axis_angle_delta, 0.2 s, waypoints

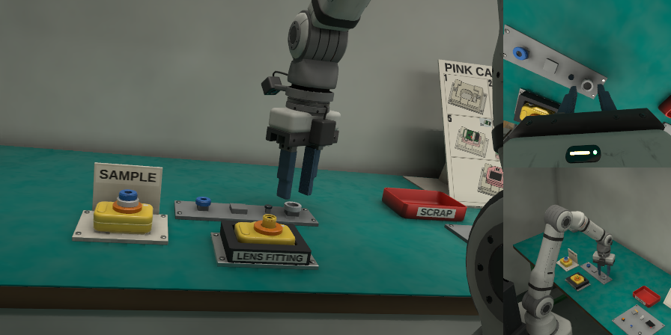R 504 -77 48, -1 0 -100, 26 -96 0, 39. Camera -88 339 262, 84 -48 -25, -46 -88 12

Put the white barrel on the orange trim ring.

position: 0.0 0.0 -1.2
